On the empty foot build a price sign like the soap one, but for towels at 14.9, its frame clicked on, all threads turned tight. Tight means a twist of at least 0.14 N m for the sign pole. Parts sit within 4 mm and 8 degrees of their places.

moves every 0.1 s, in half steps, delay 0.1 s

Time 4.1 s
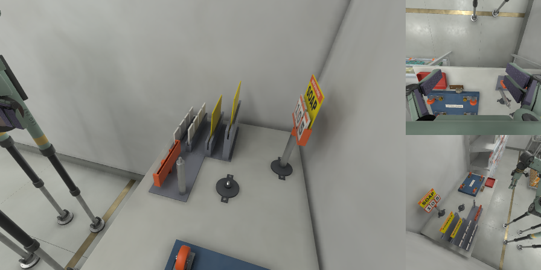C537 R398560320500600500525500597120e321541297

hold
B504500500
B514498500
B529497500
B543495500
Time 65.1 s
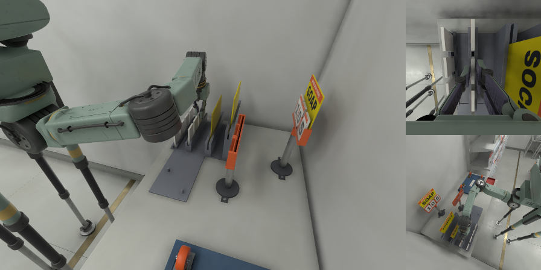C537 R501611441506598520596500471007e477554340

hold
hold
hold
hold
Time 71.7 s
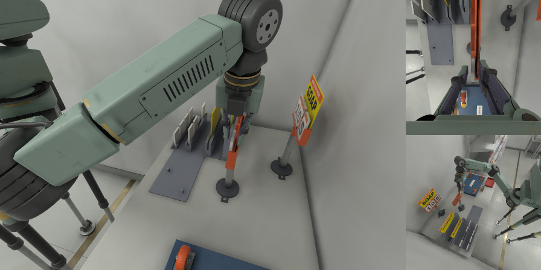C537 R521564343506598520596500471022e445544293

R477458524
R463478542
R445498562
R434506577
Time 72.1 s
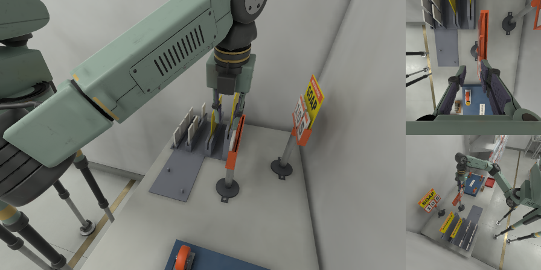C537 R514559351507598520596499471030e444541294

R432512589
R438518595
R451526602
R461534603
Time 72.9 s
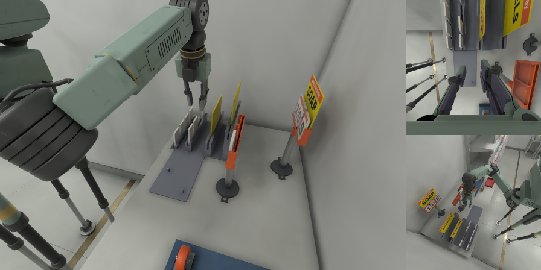C537 R497571392506598519596499471030e453539304

R496546604502500501500
R495546604
R495550604
R497554596
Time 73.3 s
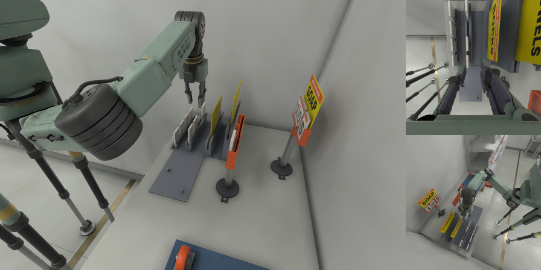C537 R496583416506598520596500471030e464542318

R498566575
R499574552
R499568527
R501554511
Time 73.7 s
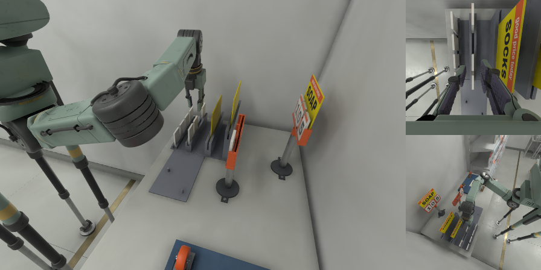C537 R496595425506598520596500471030e470546326

R501534503
R500520500
hold
hold
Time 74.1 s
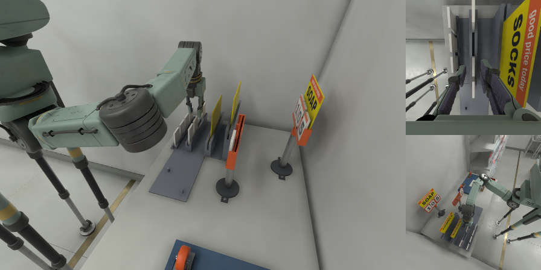C537 R496600426506598520596500471030e471548326

hold
R501510498500500500492
R500522500
R500540500
R500550500
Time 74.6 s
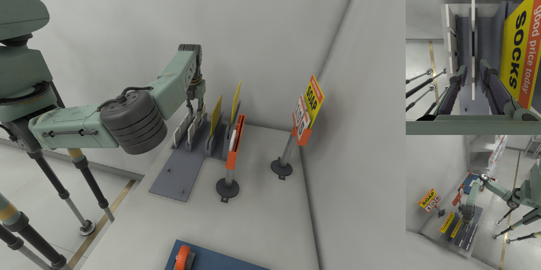C537 R496606426506598520596500471022e471550326

R500546500
R500530500
R500514500500498500500
hold
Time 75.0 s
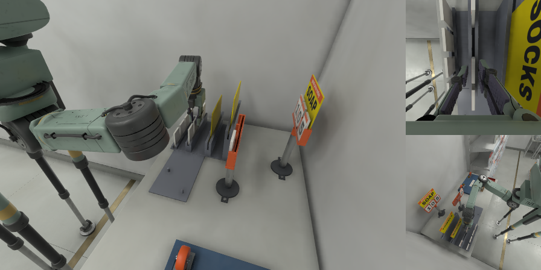C537 R496611426506598520596500472022e472553325

hold
R500500500500500500478
hold
hold
hold
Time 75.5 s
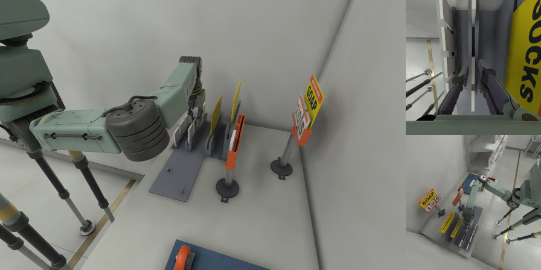C537 R496611426506598520596500472013e472553325

hold
hold
hold
hold
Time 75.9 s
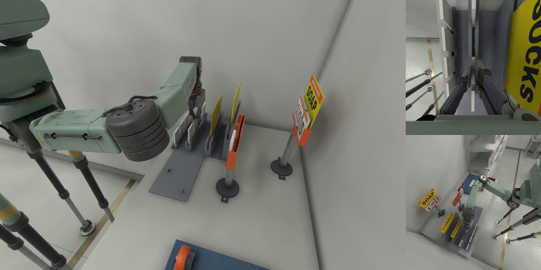C537 R496611426506598520596500472006e472553325

hold
hold
R500488500
R500472500
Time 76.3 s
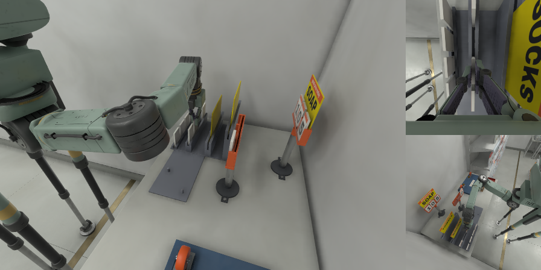C537 R496611426506598520596500472006e472553325

R500448500
R500430500
R502412494
R504400487
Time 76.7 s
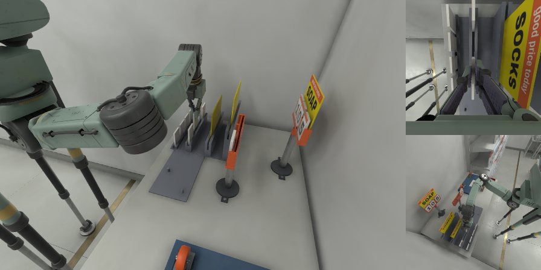C537 R496597425506598520596500472006e470547326

R512398470e484472490
R519406449e492500480
R527424427e489512465
R533442416e481504458
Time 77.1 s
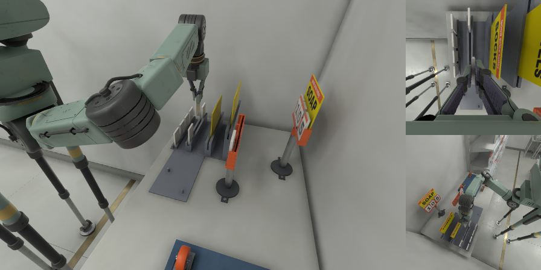C537 R499578416506598521596500472006e467544321

R535450408
R536452407498502499500
R536452405e465482459
R539450403e466478463
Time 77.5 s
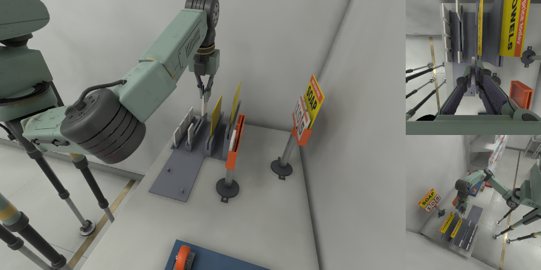C537 R507567397506598520596500471006e461543312

R536452405
R536454407
R540458408
R543460409
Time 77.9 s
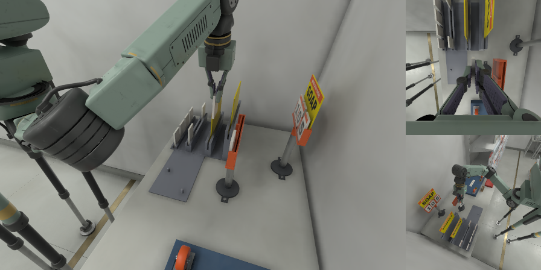C537 R515557377506598520596500471006e456540306

R547472412
R550486420
R543500441
R530508462
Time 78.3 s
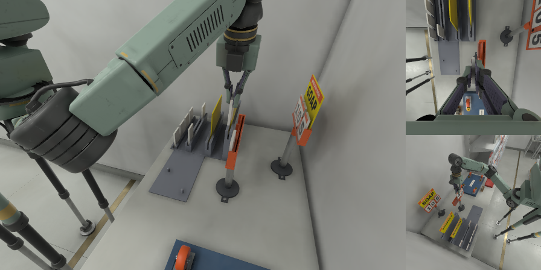C537 R524554361506598520596500471006e455540306

R517510482
R506510494
hold
hold
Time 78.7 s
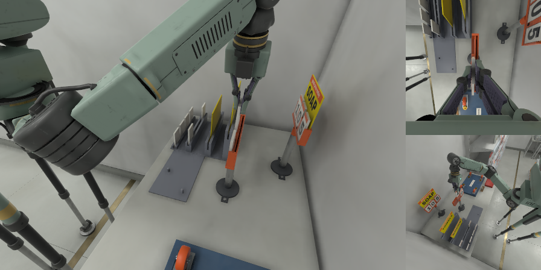C537 R526555358506598520596500471006e455540305

hold
R499502502
R499506502
R499510502
R499510502
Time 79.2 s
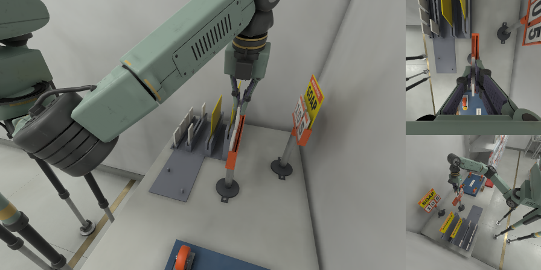C537 R526556358506598520596500471006e455541305

R499512502
R500512500
R500510500
R500506500
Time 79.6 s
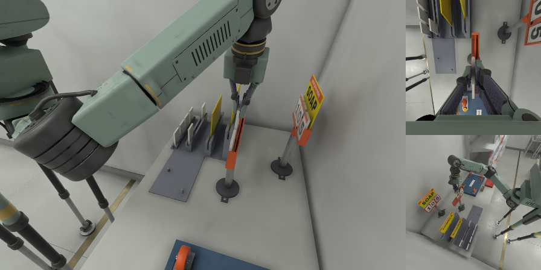C537 R526559359506598520596500471006e455542304

hold
hold
hold
R500510500
R500524500
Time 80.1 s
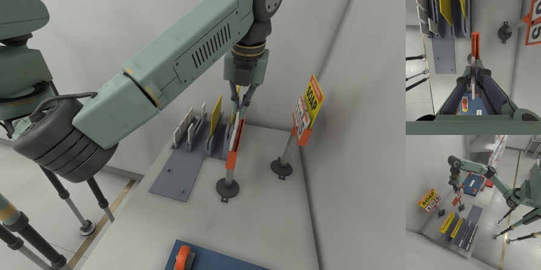C537 R526560359506598520596500471006e455543304

R500536500
R500542500
R500538500
R500530500502502501516
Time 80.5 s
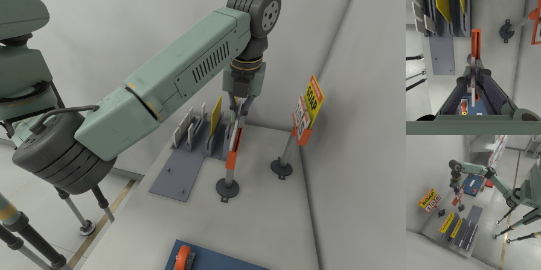C537 R526568359506598520596500471006e455547301

R500516500
R500506500
hold
hold
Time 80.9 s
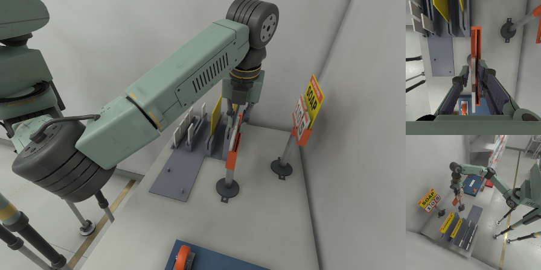C537 R526570359506598520596500470022e455548300

hold
hold
hold
hold
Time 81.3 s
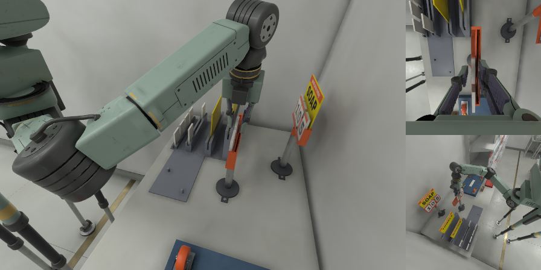C537 R526570359506598520596500470022e455548300

hold
hold
hold
R500488500
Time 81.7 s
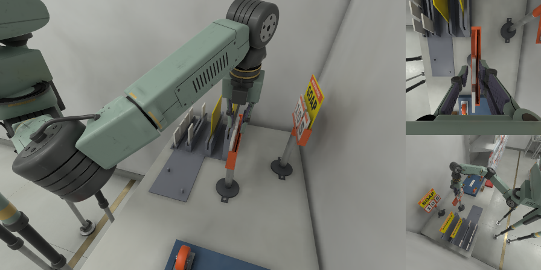C537 R526570359506598520596500470022e455548300

R500474500
R497458503
R491448508500500500508
R479454518
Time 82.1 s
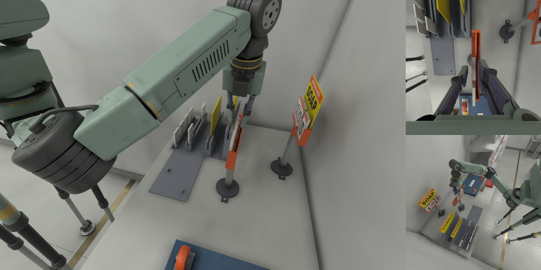C537 R525560360506598521596500470024e455544303

R464472530
R446492547
R431502561500498500500
R421506571
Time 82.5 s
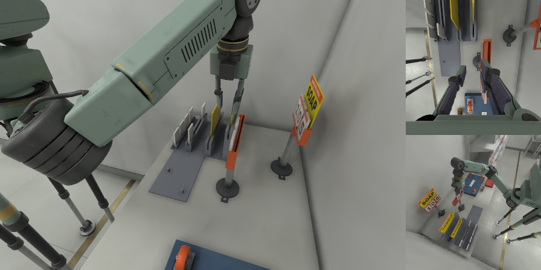C537 R513559370507598520596499471030e453542302

R420510574
R424514576499500502500
R431520580
R441528586
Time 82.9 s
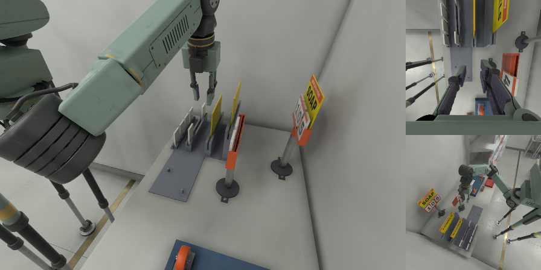C537 R500561384507598519596499471030e452540302

R452536592
R465544592
R475548593
R483552594e543512555
